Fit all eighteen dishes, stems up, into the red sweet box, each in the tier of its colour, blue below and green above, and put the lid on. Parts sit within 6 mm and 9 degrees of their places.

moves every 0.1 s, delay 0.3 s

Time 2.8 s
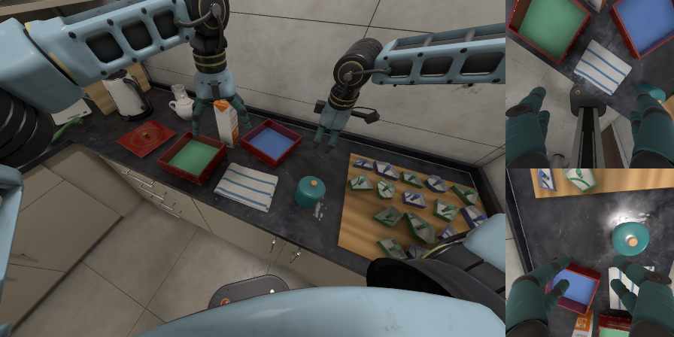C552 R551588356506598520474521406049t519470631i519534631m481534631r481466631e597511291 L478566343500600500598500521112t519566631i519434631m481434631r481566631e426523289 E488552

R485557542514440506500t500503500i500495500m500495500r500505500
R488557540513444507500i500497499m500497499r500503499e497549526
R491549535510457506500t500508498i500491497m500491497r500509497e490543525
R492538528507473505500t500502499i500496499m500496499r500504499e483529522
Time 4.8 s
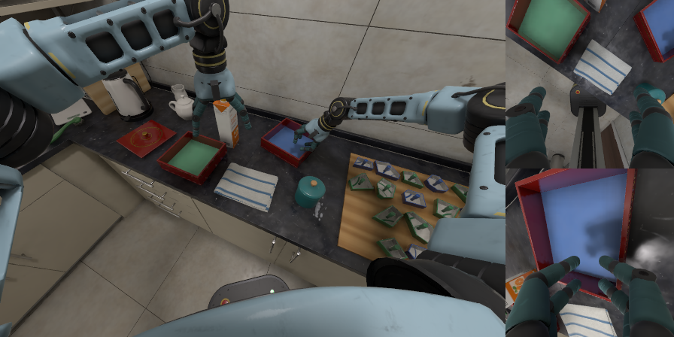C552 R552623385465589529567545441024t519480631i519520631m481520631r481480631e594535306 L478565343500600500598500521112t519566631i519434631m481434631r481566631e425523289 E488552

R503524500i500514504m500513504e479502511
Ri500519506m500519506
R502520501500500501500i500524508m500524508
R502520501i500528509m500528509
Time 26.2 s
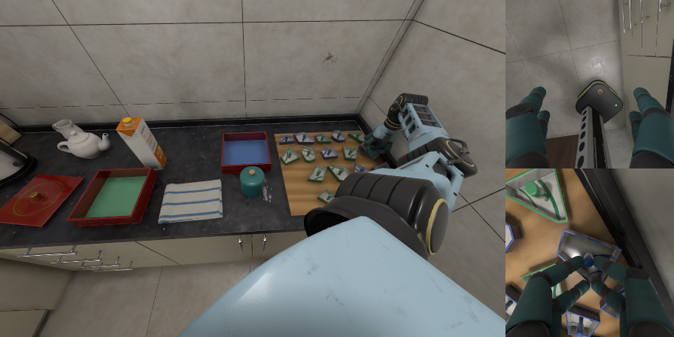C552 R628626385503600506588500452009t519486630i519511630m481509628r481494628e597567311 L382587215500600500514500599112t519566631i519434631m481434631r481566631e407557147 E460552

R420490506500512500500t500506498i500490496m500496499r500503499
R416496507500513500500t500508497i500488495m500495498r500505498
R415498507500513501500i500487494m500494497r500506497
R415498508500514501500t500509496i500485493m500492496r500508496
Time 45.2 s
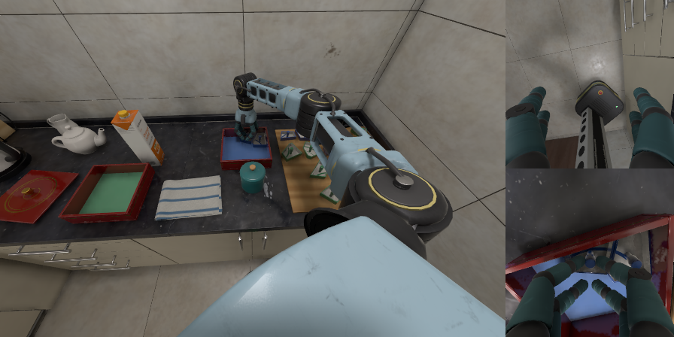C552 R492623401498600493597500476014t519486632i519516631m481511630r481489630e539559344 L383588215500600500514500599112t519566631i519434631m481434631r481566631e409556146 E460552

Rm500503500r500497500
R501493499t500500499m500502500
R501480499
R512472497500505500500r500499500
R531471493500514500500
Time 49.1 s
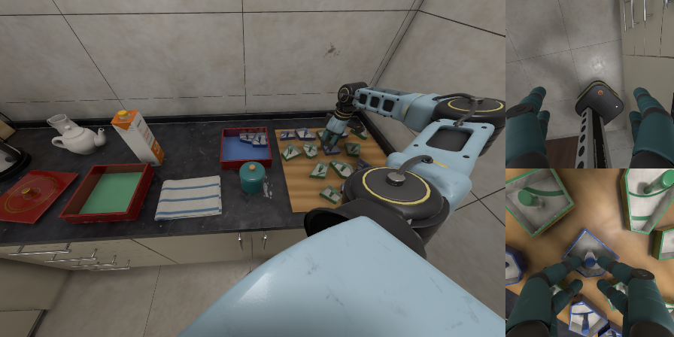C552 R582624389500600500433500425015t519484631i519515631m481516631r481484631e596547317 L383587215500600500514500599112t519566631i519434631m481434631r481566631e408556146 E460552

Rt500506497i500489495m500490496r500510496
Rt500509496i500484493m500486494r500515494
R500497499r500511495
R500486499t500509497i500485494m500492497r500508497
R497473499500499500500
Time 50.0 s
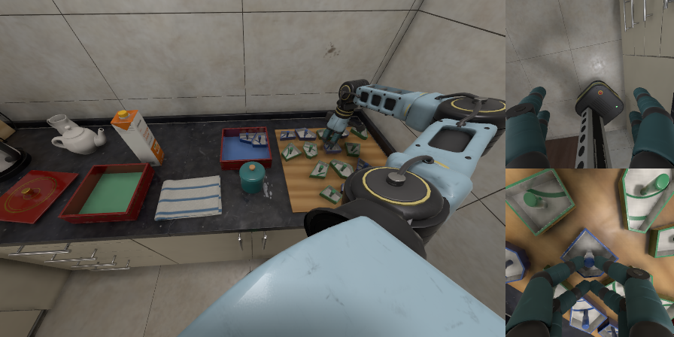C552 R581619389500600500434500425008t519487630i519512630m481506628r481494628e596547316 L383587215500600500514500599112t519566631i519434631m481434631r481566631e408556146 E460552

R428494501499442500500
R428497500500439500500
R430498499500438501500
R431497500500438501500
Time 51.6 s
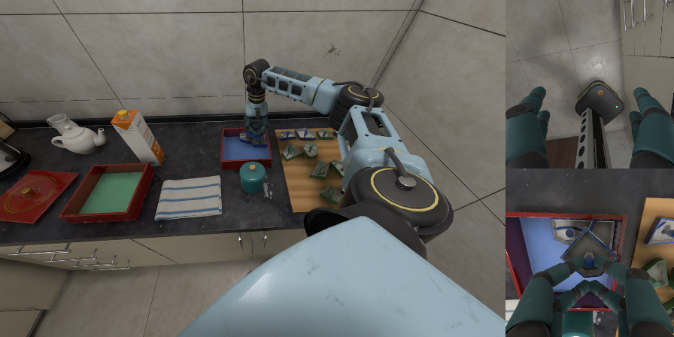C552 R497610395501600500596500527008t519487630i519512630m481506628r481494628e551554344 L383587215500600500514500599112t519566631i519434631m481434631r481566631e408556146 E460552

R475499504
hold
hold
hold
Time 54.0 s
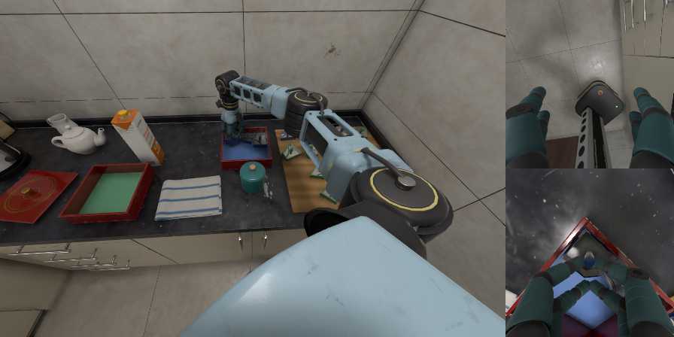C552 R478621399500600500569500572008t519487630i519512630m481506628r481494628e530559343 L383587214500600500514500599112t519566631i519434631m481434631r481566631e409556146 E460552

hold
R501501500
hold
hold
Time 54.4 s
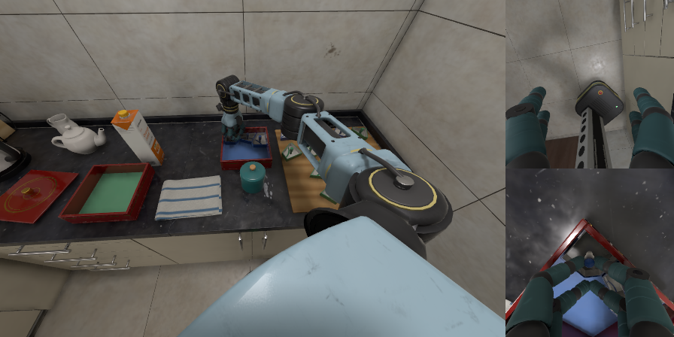C552 R478624400500600501569499572008t519487630i519512630m481506628r481494628e529560343 L383587215500600500514500599112t519566631i519434631m481434631r481566631e409556146 E460552

hold
Rt500505498i500493497m500497498r500503498
Rt500499500i500500501m500501500r500501500
Rt500498500i500502500m500502500r500498500
Rt500497500i500502500m500502500r500497500
hold
Rt500499500m500501500
R501492499t500501500i500502500
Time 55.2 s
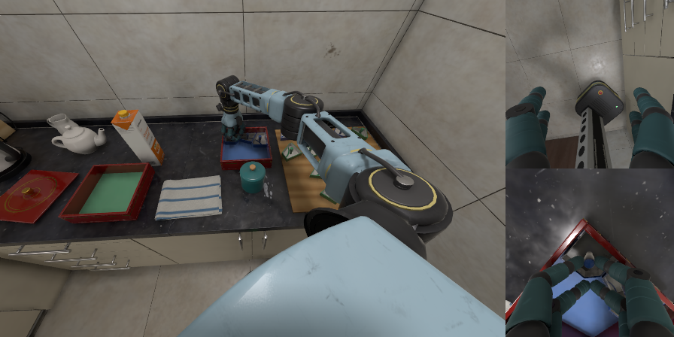C552 R478624400500600501569499572013t519484630i519514630m481508628r481492628e529560343 L383588215500600500514500599112t519566631i519434631m481434631r481566631e409556146 E460552

R502479499
R515470501m500503501r500497501
R538471503500501500500t500499500m500504501r500496501
R561479505500502500500m500505502r500495502
R576489506499503500500t500499501i500501501m500505502r500495502
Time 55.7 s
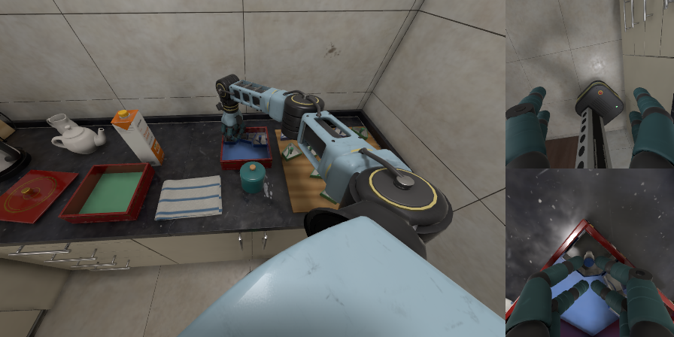C552 R478620400500600501569499572014t519485630i519515630m481509628r481491628e531558343 L383587214500600500514500599112t519566631i519434631m481434631r481566631e409556146 E460552

R582496506499504500500t500499501
R583499506499504500500m500503501r500497501
R582500506500504500500
R581500506500504500500
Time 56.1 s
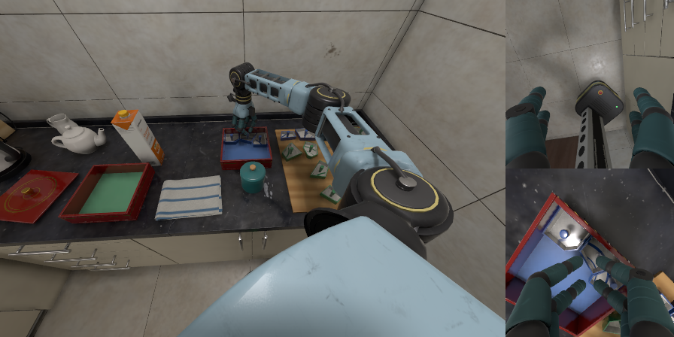C552 R497614402500600501571499571016t519484631i519516631m481514630r481485630e551556344 L383587214500600500514500599112t519566631i519434631m481434631r481566631e409556146 E460552

R581501506500504500500
R581502506500504500500m500501500
R581504506500504499500
R581505506500504499500
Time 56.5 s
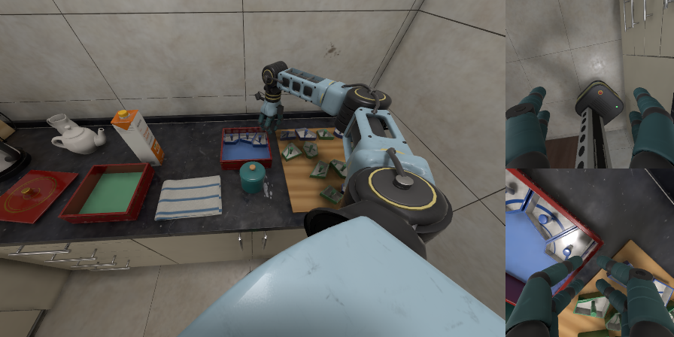C552 R524614404500600501574500567017t519483631i519517631m481516631r481484631e568554339 L383587215500600500514500599112t519566631i519434631m481434631r481566631e408556146 E460552

R572506506
R558507504500502500500
R539506502
R521503501
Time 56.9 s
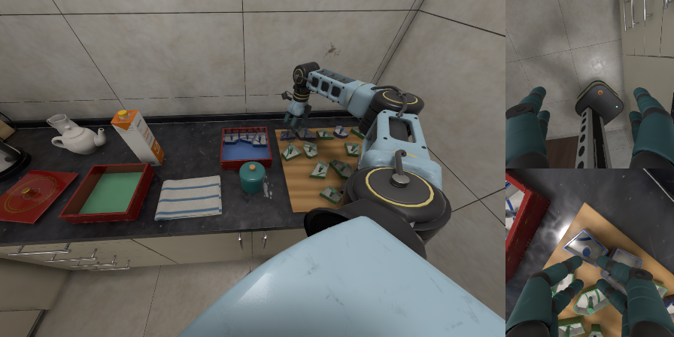C552 R551616406500600500577500564017t519483631i519517631m481517631r481483631e578553334 L383587215500600500514500599112t519566631i519434631m481434631r481566631e408556146 E460552

hold
hold
hold
hold
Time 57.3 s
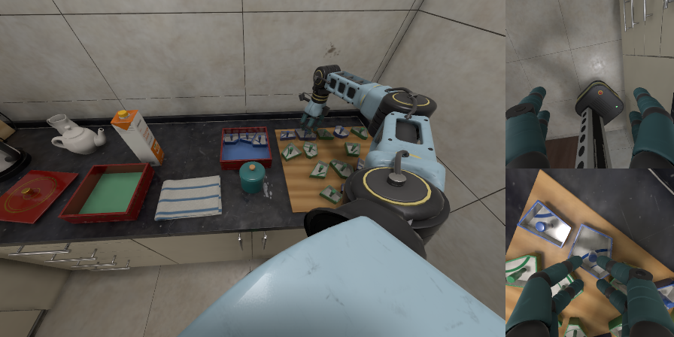C552 R564618407500600500578500563017t519483631i519517631m481517631r481483631e579553333 L383587215500600500514500599112t519566631i519434631m481434631r481566631e408556146 E460552

hold
hold
R499499498
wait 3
R501506499t500497500i500503500m500502500r500497500
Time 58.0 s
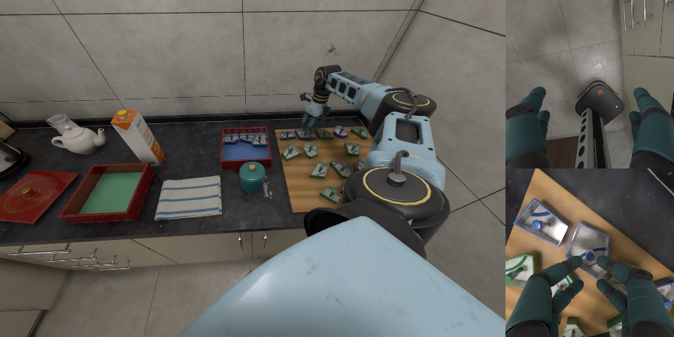C552 R564618407500600500578500563017t519483631i519517631m481517631r481483631e579553333 L383587215500600500514500599112t519566631i519434631m481434631r481566631e408556146 E460552

R502513499
R503517499t500498500m500502500
R503516499
R502511499
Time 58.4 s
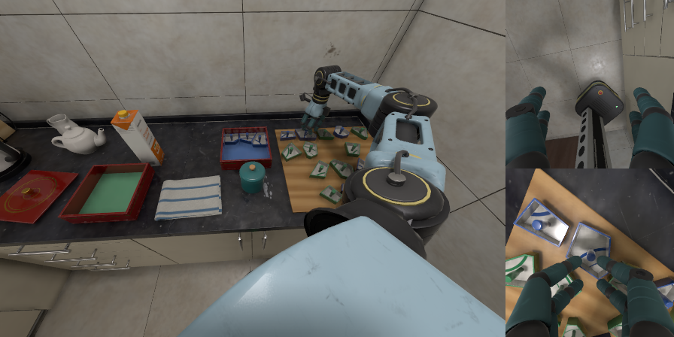C552 R564619407500600500578500563021t519481631i519518631m481518631r481482631e579554333 L383587215500600500514500599112t519566631i519434631m481434631r481566631e408556146 E460552

hold
hold
hold
hold
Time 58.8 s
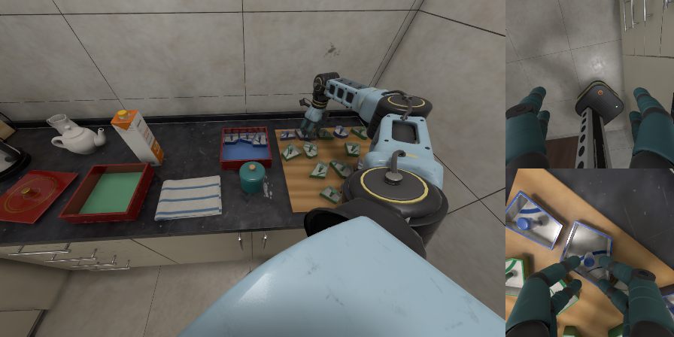C552 R564624407500600500578500563023t519480631i519520631m481519631r481481631e579555333 L383587215500600500514500599112t519566631i519434631m481434631r481566631e408556146 E460552

Rt500505500i500494500m500495500r500505500
hold
Rt500506500i500494500m500495500r500505500
Rt500501500i500498500m500499500r500501500
Rt500504498i500493497m500494498r500506498
Rt500508497i500487495m500489496r500511496
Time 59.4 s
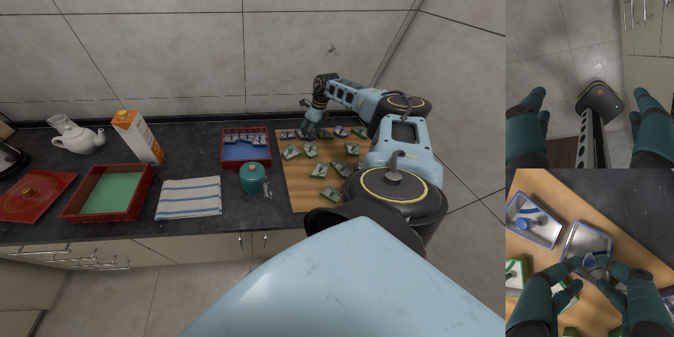C552 R564624407500600500578500563014t519485631i519515631m481516631r481484631e579555333 L383587215500600500514500599112t519566631i519434631m481434631r481566631e408556146 E460552

Rt500511495i500483492m500485493r500515493
Rt500510496i500485493r500511495
R500492499t500510496i500485493m500492496
R500480499
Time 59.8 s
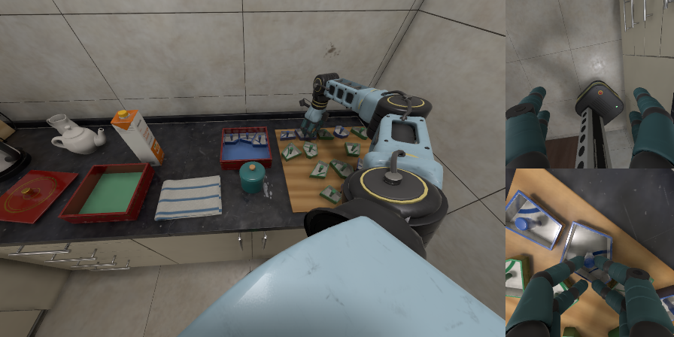C552 R564624407500600500578500563009t519487630i519512631m481506628r481494628e579555333 L383587215500600500514500599112t519566631i519434631m481434631r481566631e408556146 E460552

R492468496500497500500i500484493r500508497
R477462489500492500500
R460466482500483500500
R447476476500474500500
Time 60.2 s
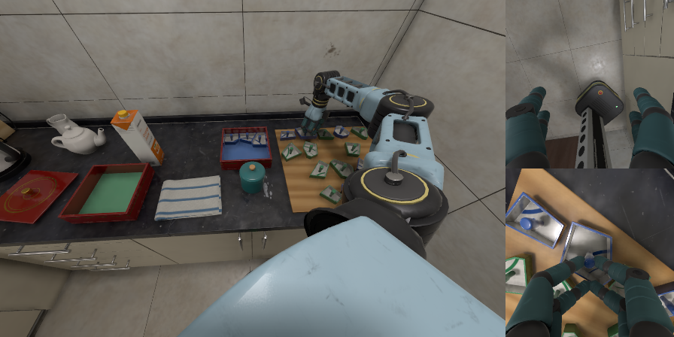C552 R564619407500600500577500563008t519488630i519512631m481506628r481494628e579554332 L383587215500600500514500599112t519566631i519434631m481434631r481566631e408556146 E460552

R439487473500468500500
R434493472500464500500t500509497i500485494m500493498r500506497
R432497472499463501500e488501509
R432498472499463501500i500486494m500494497e484500511
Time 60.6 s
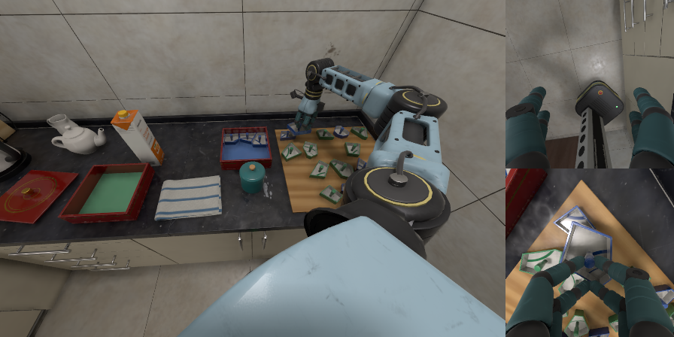C552 R549610401501600501560499580008t519487630i519512631m481506628r481494628e582552331 L383587215500600500514500599112t519566631i519434631m481434631r481566631e408556146 E460552

R431499472499463501500t500508497r500505498
R431499472500463500500i500488495m500496498r500504498
R430499472500463500500t500507498i500489496m500497499r500503499
R429499472499463501500
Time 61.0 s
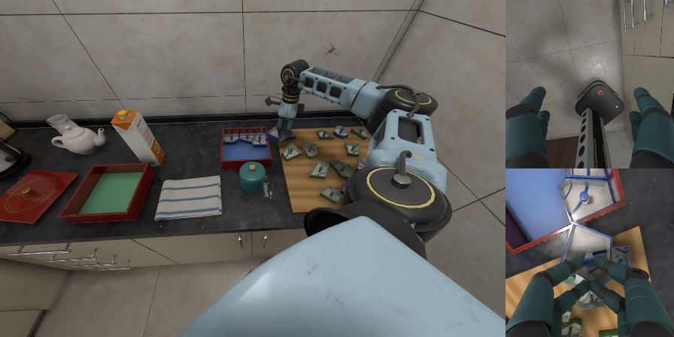C552 R526610392500600501522499598008t519487631i519512631m481506628r481494628e577552334 L383588215500600500514500599112t519566631i519434631m481434631r481566631e408556146 E460552

R429499472499464501500i500490496m500497499r500503499
R430499473499465501500t500506498i500490496m500498499r500502499
R437499475500471501500t500505498i500492497m500499500r500501500
R450499479500480501500t500504498i500493497m500501500r500499500
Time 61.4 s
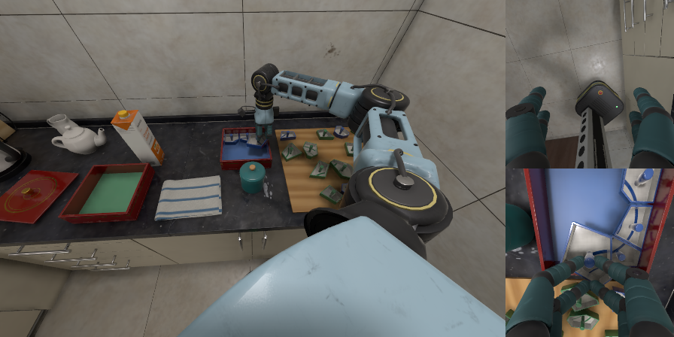C552 R503610383501600500479500598009t519487631i519513631m481507629r481493629e566554340 L383588215500600500514500599112t519566631i519434631m481434631r481566631e408556146 E460552

R467499485500489501500
R484499492t500503499i500494498m500501500r500499500
Rt500505499i500492497m500499500r500501500
Rt500507497i500489495m500496498r500504498
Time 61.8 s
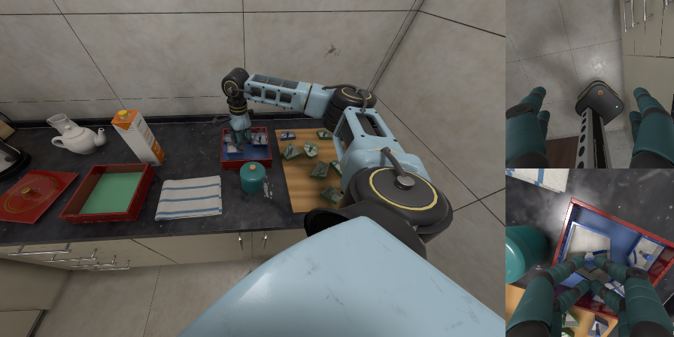C552 R485610376500600500453500588009t519487631i519513631m481508629r481492629e554556343 L383588215500600500514500599112t519566631i519434631m481434631r481566631e409556146 E460552

R501500499t500507497
Ri500489496m500496499
Rr500503499
R500501499500503500500t500507498i500488496m500496499r500504499
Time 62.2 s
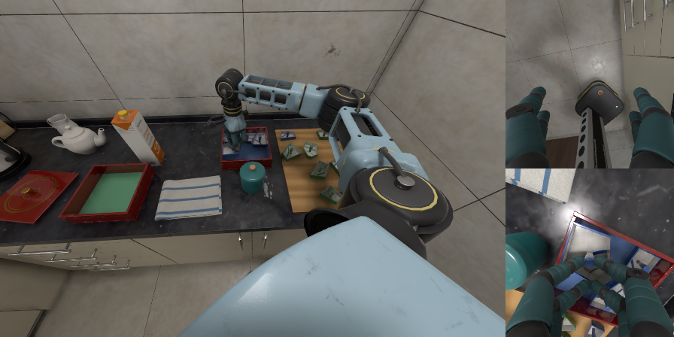C552 R483610375500600500452500588009t519487631i519513631m481507628r481493628e553556344 L383588215500600500514500599112t519566631i519434631m481434631r481566631e409556146 E460552

R500504498500506500500i500488495m500496498
R500514498500506500500
R500523499t500506498i500490496m500498499r500502499
R501528499t500505498i500492497m500499500r500501500
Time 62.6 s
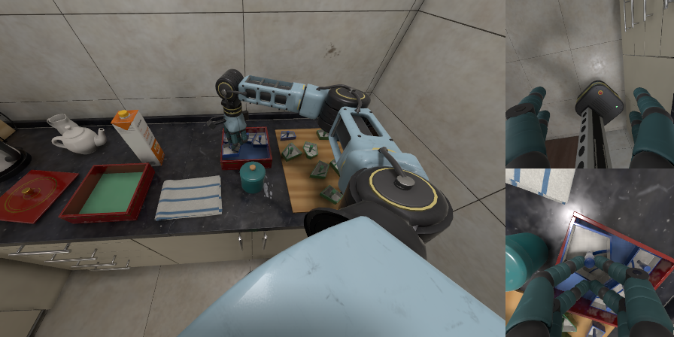C552 R483610375500600500455500589009t519487631i519512631m481506629r481493629e553556344 L383588215500600500514500599112t519566631i519434631m481434631r481566631e409556146 E460552

R501528499i500493497m500501500r500499500
R500523498t500504499i500494498
R500517498m500501500r500499500
R500511498
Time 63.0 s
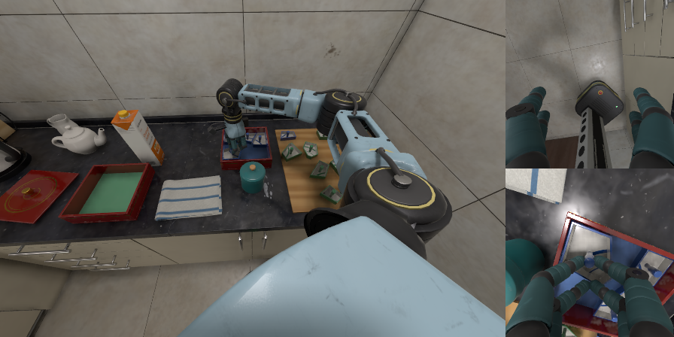C552 R483619375500600500458500591009t519487631i519513631m481507629r481493629e552559343 L383588215500600500514500599112t519566631i519434631m481434631r481566631e409556146 E460552

R500507498
hold
Rt500503499i500494498m500501501r500499501
hold
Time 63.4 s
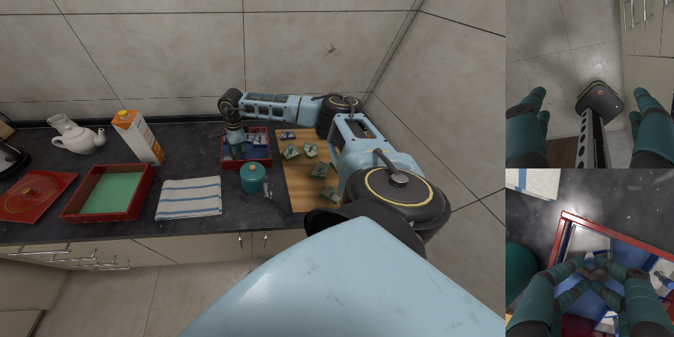C552 R482624374500600500458500591010t519487631i519513631m481508629r481492629e552561343 L383588215500600500514500599112t519566631i519434631m481434631r481566631e409556146 E460552

Ri500495498m500501501
Rm500501500r500499500
Rt500502499m500502500r500499500
Rt500501499i500498499m500501500
Rt500500501i500499500m500499500r500501500
R501500499t500498500i500502500m500501500r500498500
Rt500496500i500504500m500504500r500496500
hold
Rr500497500
Rm500503501r500497501
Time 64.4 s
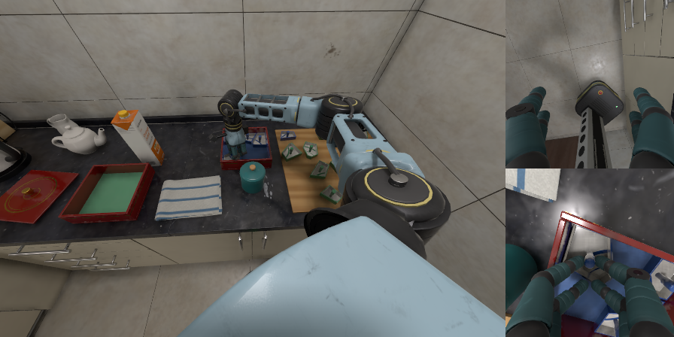C552 R482624374500600500458500591013t519486632i519515632m481510630r481490630e552561343 L383588215500600500514500599112t519566631i519434631m481434631r481566631e409556146 E460552

Rm500503501r500497501
R501492500m500503501
R502479500
R515471503500506500500i500499500
R538471507500515500500r500499500
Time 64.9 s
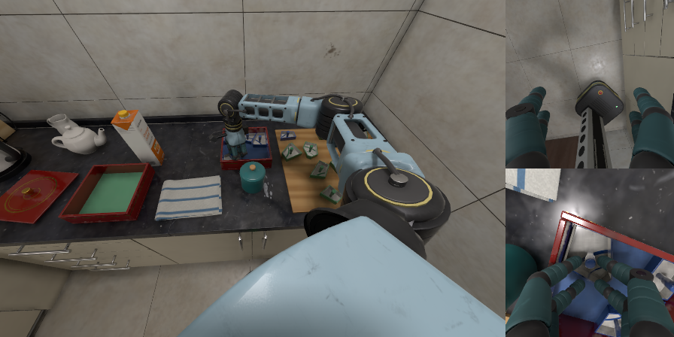C552 R482624374500600500458500591019t519483631i519518631m481515631r481485631e552561343 L383588215500600500514500599112t519566631i519434631m481434631r481566631e409556146 E460552

R560479511500530500500
R575489512500545500500
R579496512500556499500
R579499512500561499500
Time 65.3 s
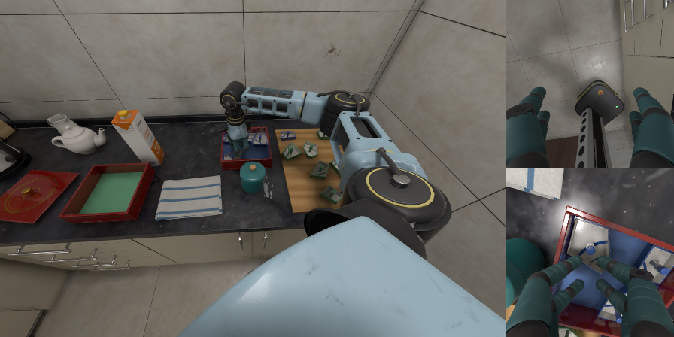C552 R489616375500600500466500594018t519483631i519517631m481516631r481484631e561557342 L383588215500600500514500599112t519566631i519434631m481434631r481566631e409556146 E460552

R577500511500563499500
R575499512500564499500
R573499511500564499500
R572500511500564499500
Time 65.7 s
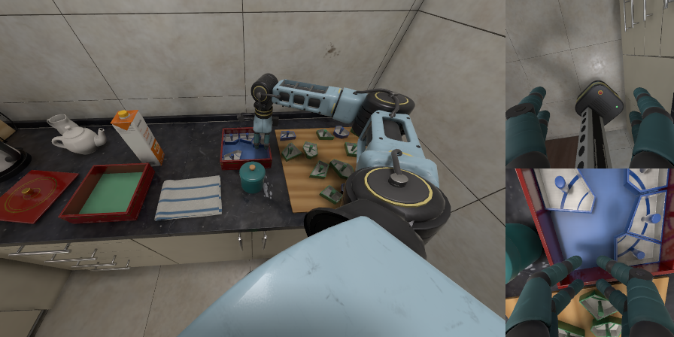C552 R514614379500600500527500596018t519483631i519517631m481516631r481483631e578554334 L383588215500600500514500599112t519566631i519434631m481434631r481566631e408556146 E460552

R571501504500564499500
R571502494500564499500e532487467
R569502483500564499500e533487461
R567502475500563499500
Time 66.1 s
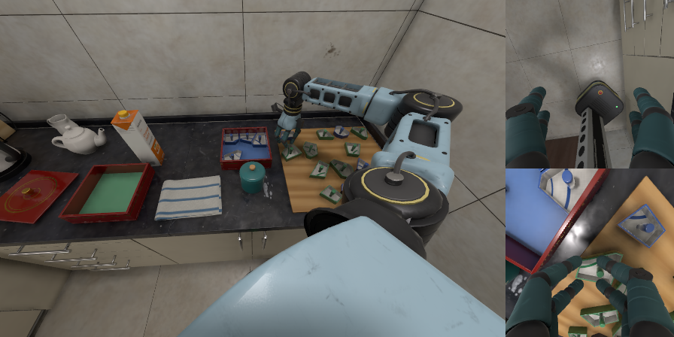C552 R538614383500600500585500553018t519483631i519517631m481516631r481483631e589549325 L383588215500600500514500599112t519566631i519434631m481434631r481566631e408556146 E460552

R566501471500564500500
R565502469500564499500 L500500499
R566502470500564499500e520487456
R566502470500563499500
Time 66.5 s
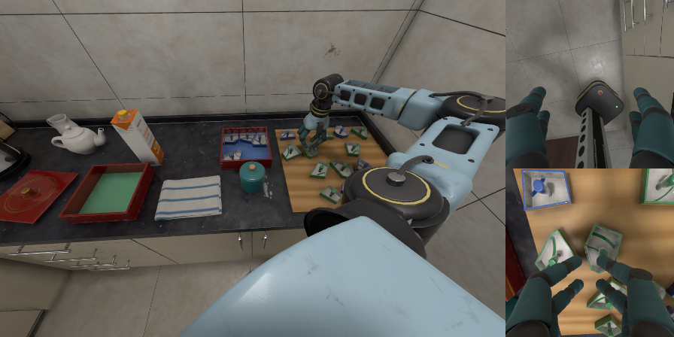C552 R561615378500600500598500482018t519483631i519517631m481516631r481483631e599545311 L383587215500600500514500599112t519566631i519434631m481434631r481566631e408556146 E460552

R567501472500561500500
R568501472500558500500
R563502475499548499500e507494468
R552503479499532499500e505498476
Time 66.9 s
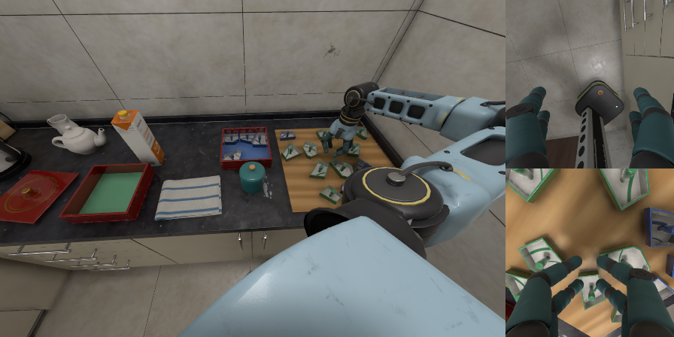C552 R583616369500600500561500421018t519483631i519517631m481516631r481483631e606540297 L383587215500600500514500599112t519566631i519434631m481434631r481566631e408556147 E460552

R535503485499517499500e503501485
R519502491e501498492
hold
hold
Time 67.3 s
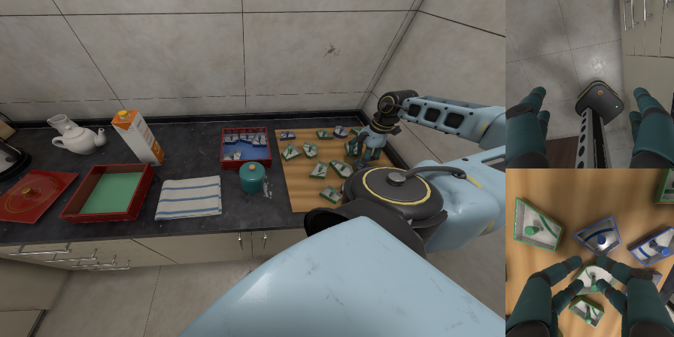C552 R603617361500600500514500401018t519483631i519517631m481516631r481483631e607539288 L383588215500600500514500599112t519566631i519434631m481434631r481566631e408556147 E460552

R500500500500500500500
hold
R500501500t500498500i500503500m500503500r500497500
R499507500
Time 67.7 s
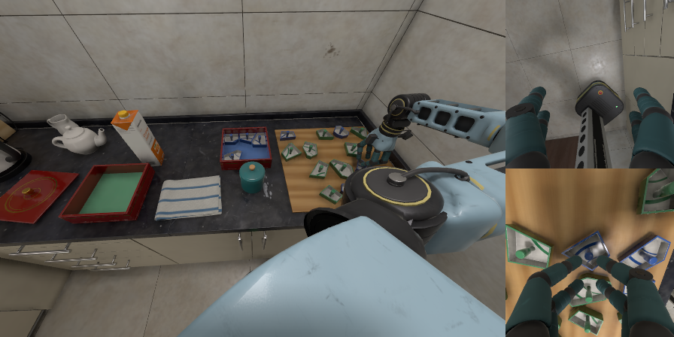C552 R606618359500600499510499401018t519483631i519517631m481516631r481483631e608538287 L383588215500600500514500599112t519566631i519434631m481434631r481566631e408556147 E460552

R498513500
R498517500
R498517500
R499512500
hold
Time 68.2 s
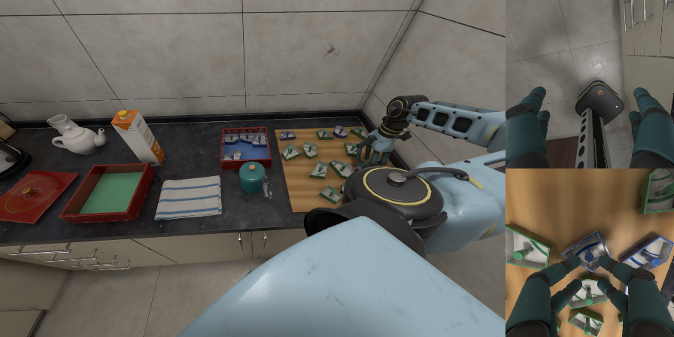C552 R606620359500600499510499401022t519481631i519519631m481519631r481481631e607539289 L383588215500600500514500599112t519566631i519434631m481434631r481566631e408556147 E460552

hold
hold
Rt500506500i500494500m500495500r500504500
hold
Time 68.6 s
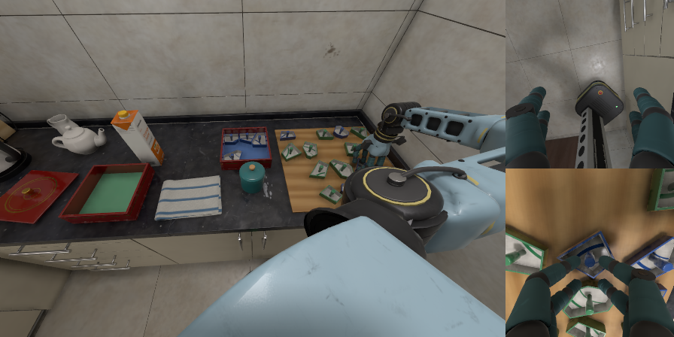C552 R605624359500600499510499401023t519481631i519520631m481519631r481480631e607539290 L383587215500600500514500599112t519566631i519434631m481434631r481566631e408556147 E460552

Rt500506500i500494500m500495500r500504500
Rm500496500r500504500
Rt500502499i500497499r500502500
Rt500506497i500490496m500493497r500507497
R500498500t500509496i500485494m500489495r500511495
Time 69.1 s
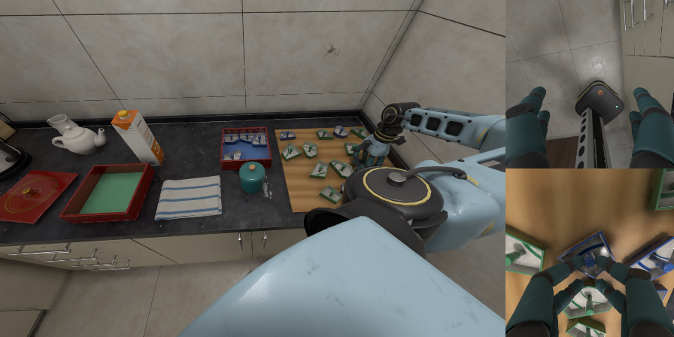C552 R605624359500600499510499401012t519486632i519515632m481514631r481484631e607539290 L383587215500600500514500599112t519566631i519434631m481434631r481566631e408556147 E460552

R500486500t500508497i500487494m500491496r500509496
R497472500500499500500t500508497i500486494m500494497r500506498
R480464502500493500500i500487495
R459465505500486500500m500497499e499496501
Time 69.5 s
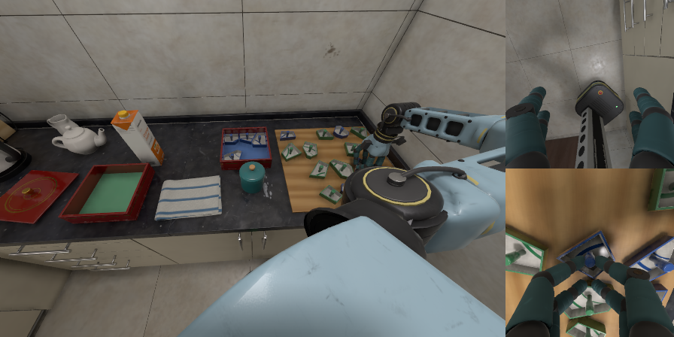C552 R605624359500600499510499401009t519488631i519513631m481506628r481492628e607539289 L383587215500600500514500599112t519566631i519434631m481434631r481566631e408556147 E460552

R439475508500473500500r500503499e498500510
R429486509500463500500i500488495e497506519
R425494509500456500500m500497499r500502499
R424498509500453501500t500507497m500498499
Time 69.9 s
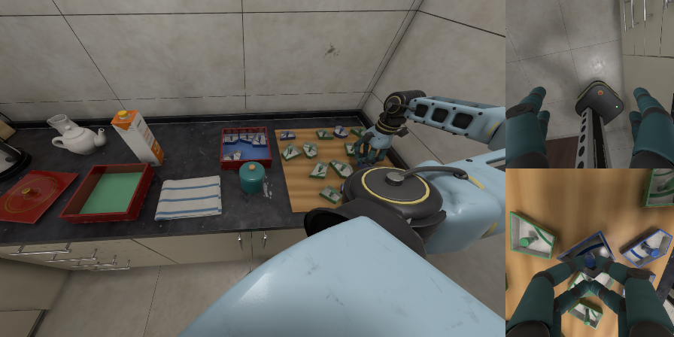C551 R598613361500600500519500402009t519488631i519513631m481506628r481493628e607537289 L383587215500600500514500599112t519566631i519434631m481434631r481566631e408556147 E460552

R424498510500453501500i500489495
R425499510500452501500t500507498i500489496r500502499
R426498511500452501500
R427498511500452501500
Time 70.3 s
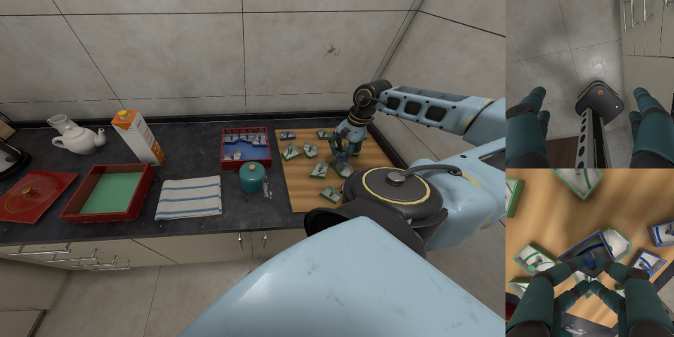C552 R573611364501600500564499423009t519488631i519513631m481506628r481493628e605539299 L383587215500600500514500599112t519566631i519434631m481434631r481566631e408556147 E460552

R427498513500453501500
R427498514500453501500t500506498i500490496m500499500r500501500
R427499515500453501500t500505498i500491496m500500501r500499500
R427499515500453501500m500501500
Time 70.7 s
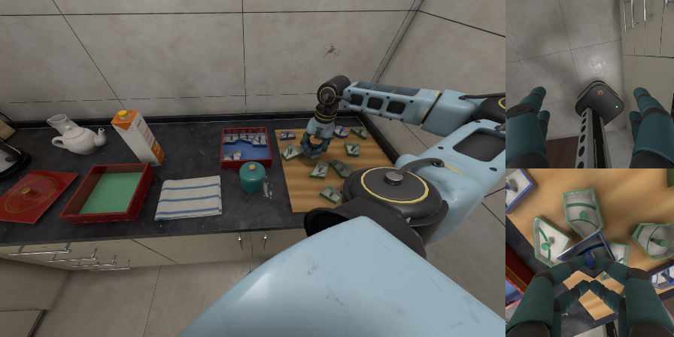C552 R549610368501600500595499468009t519488631i519513631m481506628r481493628e598544314 L383588215500600500514500599112t519566631i519434631m481434631r481566631e408556147 E460552

R427499516500453501500t500504498i500492497m500501500r500499500
R427499517500453501500e444516540
R427499519500453501500e438514536
R427499520501453501500t500507498i500489496m500497499r500503499
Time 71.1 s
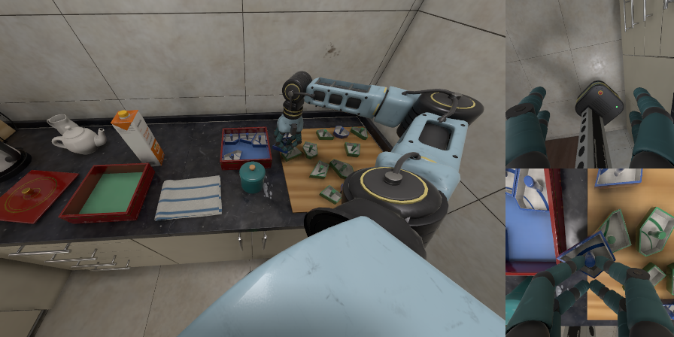C552 R524610373501600500598499522009t519488631i519513631m481507629r481492628e583552330 L383588215500600500514500599112t519566631i519434631m481434631r481566631e408556146 E460552

R426499520501455501500t500508497i500487495m500495498r500505498
R428499519501460501500
R438500516501470501500r500503499
R453499512501482501500t500507498i500489496m500498499r500502500
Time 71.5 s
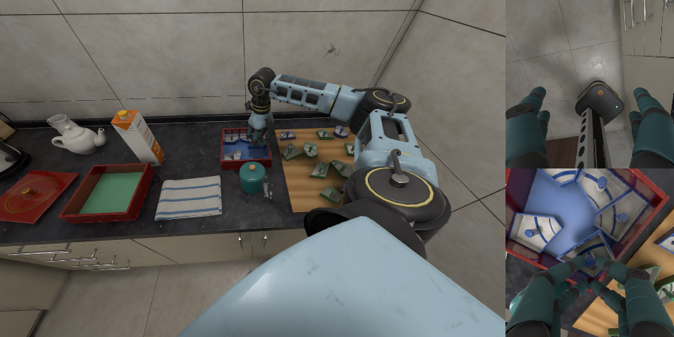C552 R500610379501600499572500569009t519488631i519513631m481507628r481492628e562556341 L383587215500600500514500599112t519566631i519434631m481434631r481566631e408556146 E460552

R473500506501492501500t500506498r500501500
R488499503501497501500m500499500
Rt500505498i500491496m500500499r500500499
R501499501501500501500i500492497m500501500r500499500
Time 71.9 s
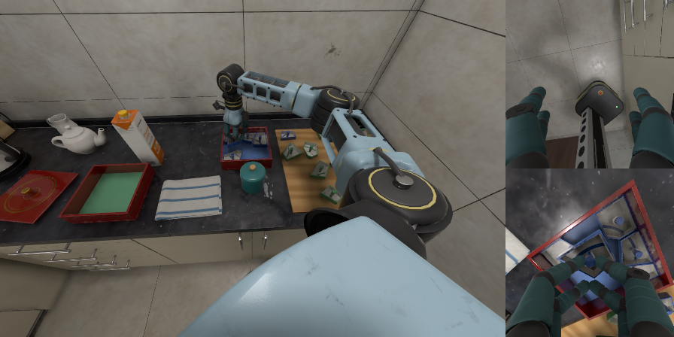C552 R480610385501600499545500589009t519488631i519513631m481506628r481493628e544557344 L383588215500600500514500599112t519566631i519434631m481434631r481566631e409556146 E460552

Rt500504498
Rt500505498i500491497
R501500499500502500500t500506498i500490496m500498500r500502500
R501502499500504500500t500507498i500488496m500496499r500503499
